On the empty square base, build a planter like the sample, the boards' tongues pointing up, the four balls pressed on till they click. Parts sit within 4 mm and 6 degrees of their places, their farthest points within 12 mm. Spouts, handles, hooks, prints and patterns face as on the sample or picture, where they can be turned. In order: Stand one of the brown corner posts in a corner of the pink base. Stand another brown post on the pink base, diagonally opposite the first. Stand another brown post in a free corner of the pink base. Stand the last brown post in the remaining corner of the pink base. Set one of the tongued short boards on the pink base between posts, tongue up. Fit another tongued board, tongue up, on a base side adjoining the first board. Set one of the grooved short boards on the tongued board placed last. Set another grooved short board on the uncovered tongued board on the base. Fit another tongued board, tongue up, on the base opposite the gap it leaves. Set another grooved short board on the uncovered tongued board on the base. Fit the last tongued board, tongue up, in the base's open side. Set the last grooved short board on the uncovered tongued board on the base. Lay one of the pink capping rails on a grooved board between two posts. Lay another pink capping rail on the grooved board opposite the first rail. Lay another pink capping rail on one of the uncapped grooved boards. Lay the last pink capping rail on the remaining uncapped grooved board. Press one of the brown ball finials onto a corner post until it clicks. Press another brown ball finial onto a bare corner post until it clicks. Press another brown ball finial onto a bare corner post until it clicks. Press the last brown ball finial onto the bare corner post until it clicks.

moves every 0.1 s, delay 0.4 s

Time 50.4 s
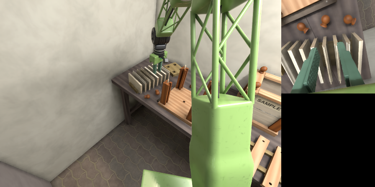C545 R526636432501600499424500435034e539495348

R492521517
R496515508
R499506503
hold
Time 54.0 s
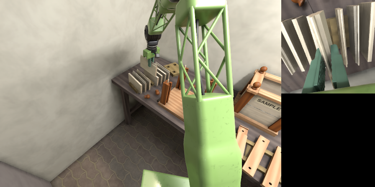C545 R518637452500600500423500436012e534506362

R517480488500481500500
R517481489500481500500
R518482488500481500500
R518483488500481500500
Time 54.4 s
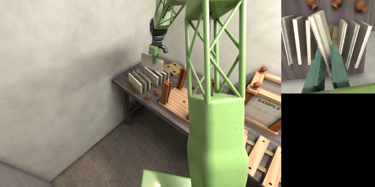C545 R526628447500600500445500417012e539499354

R517482488500480499500
R517483489500480499500
R517483489500481500500
R517484488499481500500
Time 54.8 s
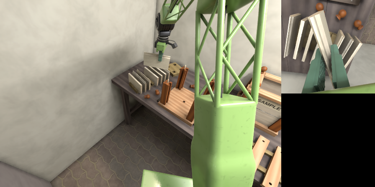C545 R533620442500600501471500404012e543493347

R517484488499481500500
R518485488500481500500
R518487489500481500500
R517487488500481500500
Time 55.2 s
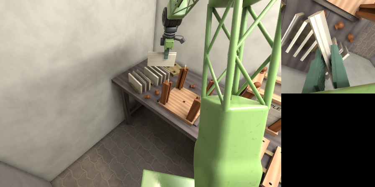C545 R541613437500600501500501400012e547489340

R517489489500481500500
R517492488500481500500
R517494488500480500500
R518498488500480500500
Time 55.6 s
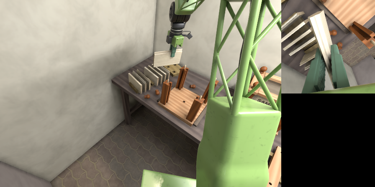C545 R549607432500600500529500404012e551485333

R517504489499481500500
R515516490499484500500
R513525492500487500500
R507524495500492500500
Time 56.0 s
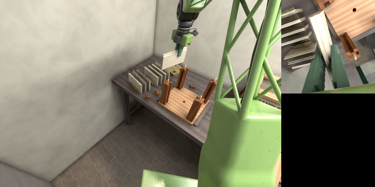C545 R556603427500600501556501417012e555482327

R502518498500496500500
R500509499
R501503500
R500499500
